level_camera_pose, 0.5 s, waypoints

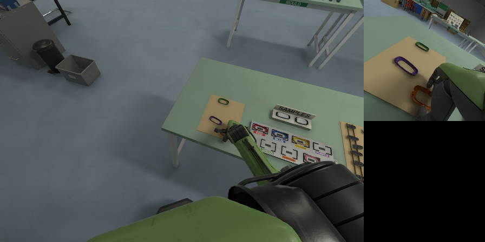R 235 747 400, -9 99 4, 42 0 91, 28, tips 16 17 107, 16 77 107, 6 44 74, -10 40 66. Base. Camera 747, 0 84 54, 100 0 0
R559687350491599504542500591028t500500500i500500500m500500500r500500500 B500500500

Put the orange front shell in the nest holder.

R559687350491600504542500591020t500504499i501492499m500500498r500500498
